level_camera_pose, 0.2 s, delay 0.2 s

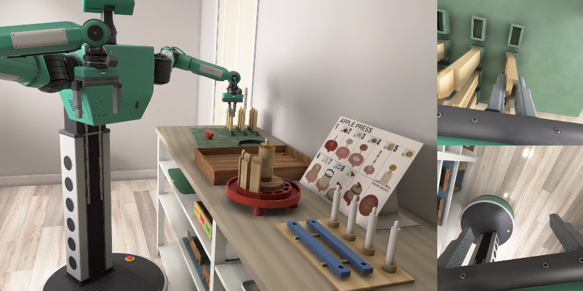R -322 209 1101, 0 100 0, -64 0 -77, 110. L 93 411 2256, 0 100 -1, -98 0 -18, 13. Base. Camera 530, 1 26 97, 100 -5 0
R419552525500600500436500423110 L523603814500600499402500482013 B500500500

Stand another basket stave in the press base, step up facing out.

L524590809500600499402500480000
